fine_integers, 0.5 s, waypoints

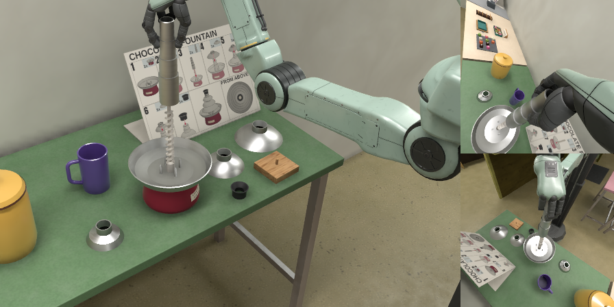R 790 119 524, 0 -1 -100, 74 67 0, 32, tips 20 31 148, 31 82 150, 8 82 150, -14 52 67. Camera -256 853 1128, 59 -54 -60, -65 -76 5
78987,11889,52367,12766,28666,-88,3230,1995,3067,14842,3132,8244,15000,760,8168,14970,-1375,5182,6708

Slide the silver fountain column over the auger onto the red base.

78772,11841,51773,12807,28745,-64,1784,2384,6893,13350,2842,6214,14396,717,6352,14258,-1330,5187,6783
